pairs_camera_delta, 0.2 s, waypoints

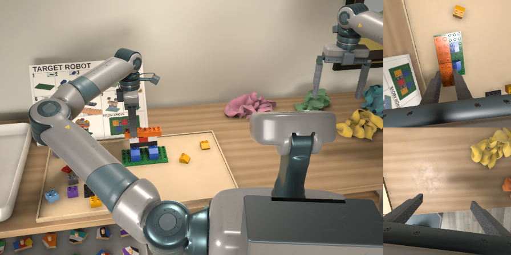R 477 -109 1342, -1 86 52, 100 3 -3, 128. L -203 10 1416, -1 85 53, 18 52 -84, 30. Base. Camera 859, 1 -86 -52

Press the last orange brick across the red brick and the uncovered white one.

R: position x=+0 y=+0 z=+0 rotation rx=+0.1 ry=+0.0 rz=+0.0 | L: position x=-1 y=+7 z=+5 rotation rx=-0.2 ry=+0.1 rz=-0.1 grip=-30 | base forward=+0 left=+0 turn_left=+0.0
